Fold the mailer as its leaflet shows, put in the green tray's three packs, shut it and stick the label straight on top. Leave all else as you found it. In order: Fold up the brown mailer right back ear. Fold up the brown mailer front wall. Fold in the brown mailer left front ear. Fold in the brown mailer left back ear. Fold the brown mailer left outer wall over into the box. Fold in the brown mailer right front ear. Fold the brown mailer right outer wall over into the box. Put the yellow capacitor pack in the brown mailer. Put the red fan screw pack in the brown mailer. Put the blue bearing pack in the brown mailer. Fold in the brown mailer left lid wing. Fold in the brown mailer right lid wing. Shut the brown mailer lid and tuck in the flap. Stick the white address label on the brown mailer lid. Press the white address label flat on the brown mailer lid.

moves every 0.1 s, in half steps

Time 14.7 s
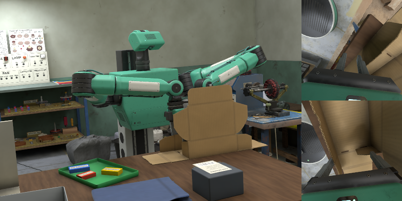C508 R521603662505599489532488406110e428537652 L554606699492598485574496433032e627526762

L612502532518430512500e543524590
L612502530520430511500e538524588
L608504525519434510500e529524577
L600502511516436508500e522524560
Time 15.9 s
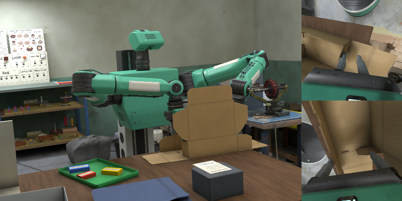C508 R521603662504599489532488406110e428536652 L575607686473596490589529536032e633532770

L423502512
L437502526
L463500521498500501500
L493500509
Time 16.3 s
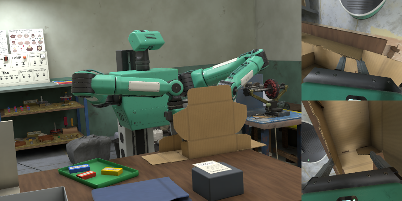C508 R521603662504599489533488406110e428536652 L563608689472595489588530536031e631530767

L537498491
L582496477498500501500
L605498472490498506500e526532548
L606500474482494514500e529538561
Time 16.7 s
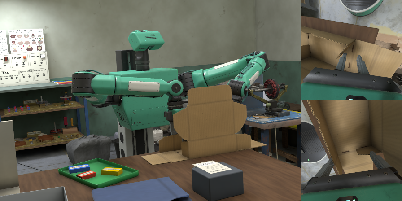C508 R521603662504599489533488406110e428536652 L577607685470594486588533535032e634534773

L602502475475492519500e531550570
L602502474472490522500e527558567
L597502469472492522500e519550553
L588500457475492519500
